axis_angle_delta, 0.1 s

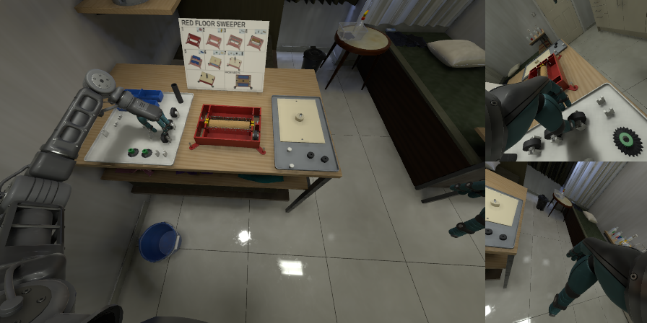R 450 -410 1077, -1 0 -100, 96 -29 -1, 96, tips 15 -12 123, 21 106 124, 4 106 125, -13 107 122. L 524 483 921, 0 1 -100, -29 96 1, 27, tips 15 -26 124, 24 -68 125, 7 -68 125, -10 -40 66. Base. Head 19 61. Camera 222 21 1444, 45 15 -88, 32 -95 0

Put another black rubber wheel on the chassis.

right position: 0.0 0.0 0.0
left position: 0.0 -0.1 -1.1; rotation: 0.00 -0.01 -1.00 1.3; gripper: 2.7; thumb: 0.0 0.0 0.0; index: 0.0 0.0 0.0; middle: 0.0 0.0 0.0; ring: 0.0 0.0 0.0
base: 0.0 0.0 0.0
